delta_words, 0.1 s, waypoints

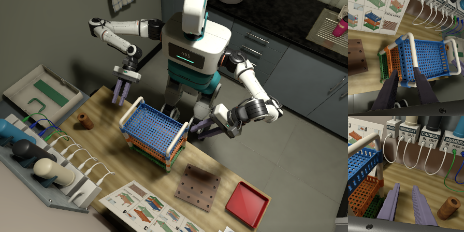R -268 892 551, -33 50 -80, -93 0 38, 28. L 105 782 341, -65 76 2, -69 -59 42, 35. Base. Camera 1163, 1 88 47, 100 -1 0

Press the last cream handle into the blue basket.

R right 1 near 1 cw 1 tipright 1 L right 63 up 22 away 2 tipaway 0 open 35 B500500500
